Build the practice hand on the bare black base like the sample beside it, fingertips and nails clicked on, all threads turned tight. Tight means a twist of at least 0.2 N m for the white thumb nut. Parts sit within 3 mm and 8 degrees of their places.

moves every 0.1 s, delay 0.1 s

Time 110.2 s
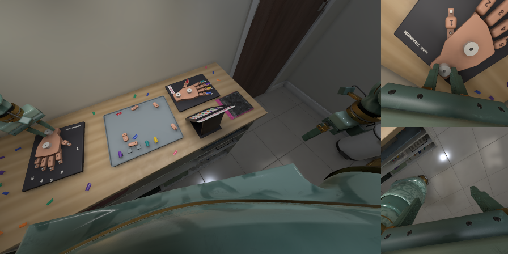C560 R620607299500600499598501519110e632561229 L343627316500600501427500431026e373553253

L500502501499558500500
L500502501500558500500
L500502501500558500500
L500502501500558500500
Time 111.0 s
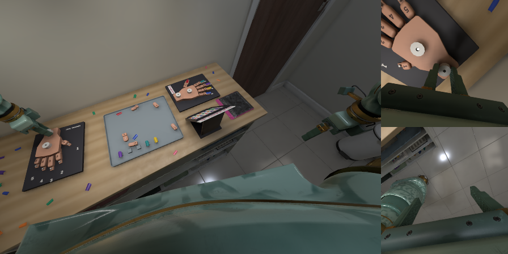C560 R620607299500600499598501519110e632561229 L343627316500600500440500580026e373555252

L501502501499558500500
L501502501499558500500
L501502501500558500500
L501502500500558500500
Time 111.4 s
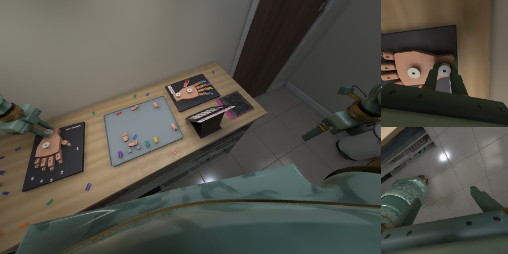C560 R620607299500600499598501519110e632561229 L343627316500600500509500600026e373556252

L501502500499558500500
L501501500499557500500e500500502
L501501500499554500500
L501501500499547500500
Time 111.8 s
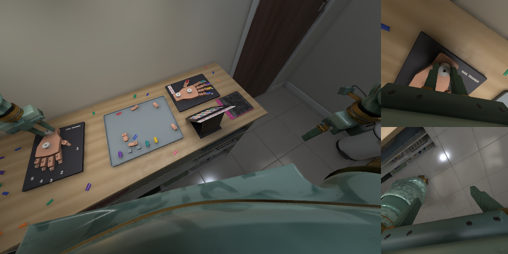C560 R620607299500600499598501519110e632560229 L343627316500600501585500553026e373557252

L501501500499529500500
hold
hold
hold
